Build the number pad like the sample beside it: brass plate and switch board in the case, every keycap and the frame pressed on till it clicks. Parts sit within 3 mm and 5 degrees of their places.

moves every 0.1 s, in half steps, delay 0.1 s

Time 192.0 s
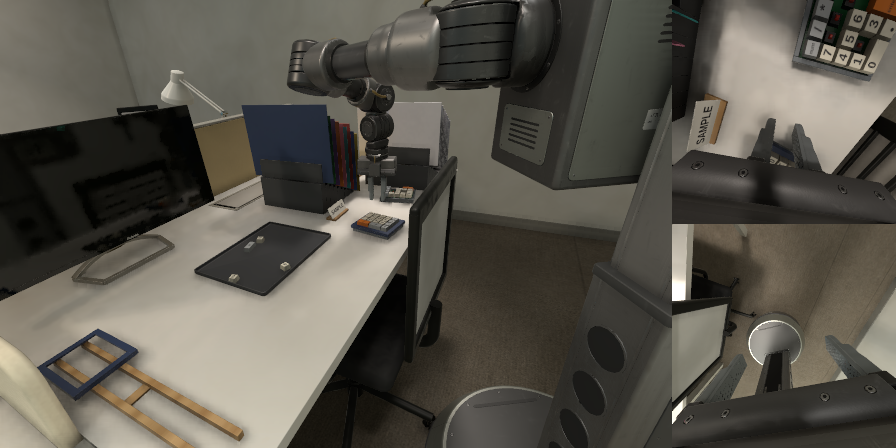C526 R649541458500600500600500507110e706449466 L526597489500600501596500471024e488502454

L410502398498498501500e412498401
L407502400e417492394
L406500403
L406500403500498500500
L406498403
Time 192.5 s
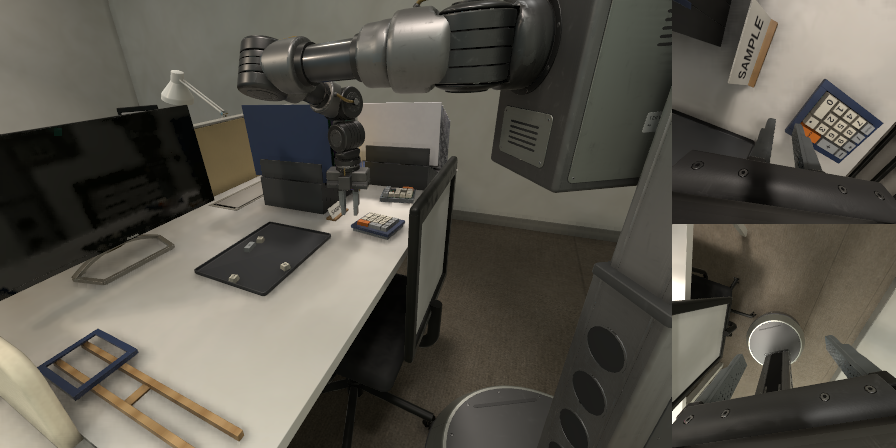C526 R649541457500600500600500507110e706449465 L503597464500600500596500472024e466501429

L403500405
L402500408
L401502409
L399500410498498501500
L397500411
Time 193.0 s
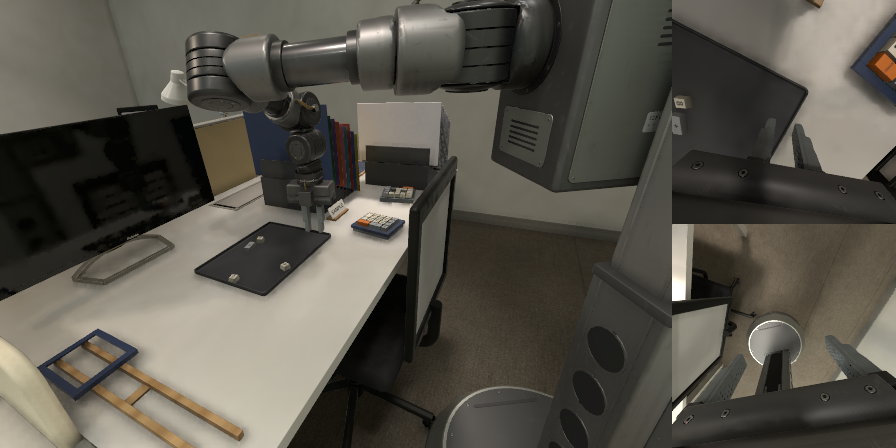C526 R649541457500600500600500507110e706449465 L479597441500600501596500472024e454501396

L397500411500498500500
L395500412500498500500
L396500416
L400504423
L407508431
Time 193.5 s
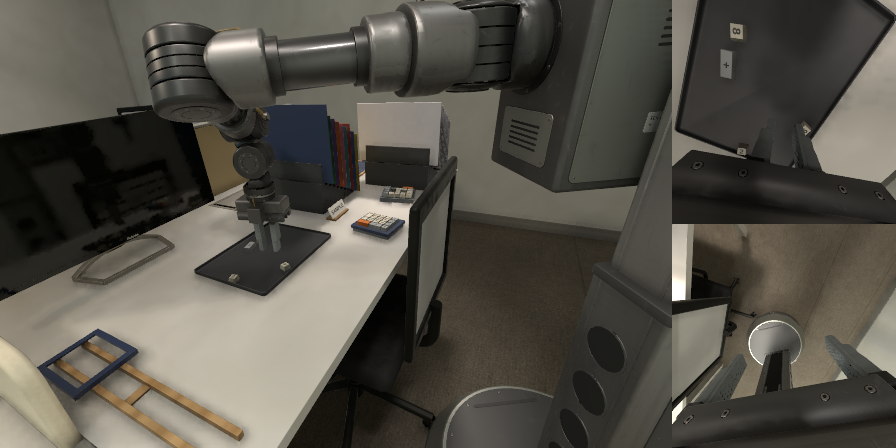C526 R649541457500600500600500507110e706449465 L453597420500600500597500474024e454501368

L423512444
L440514457
L460514471e504506488
L475510483
L490506492500498500500
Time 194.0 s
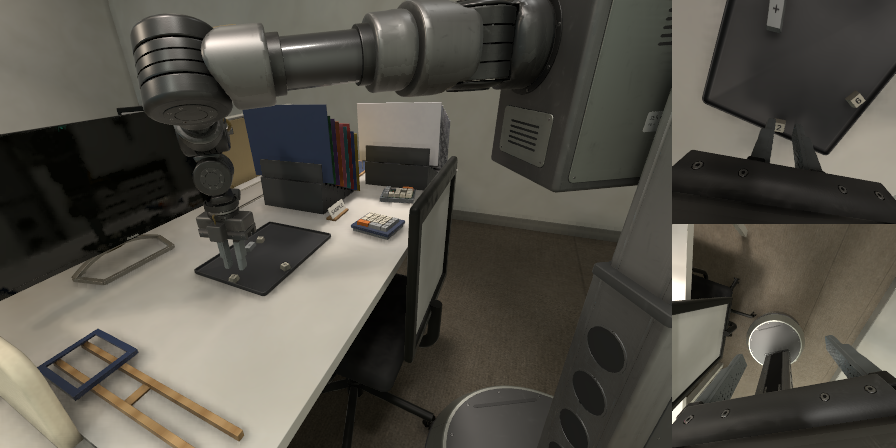C526 R649541457500600500600500507110e706449465 L438600409500600500597500474024e455500359

hold
hold
L501500502
hold
hold
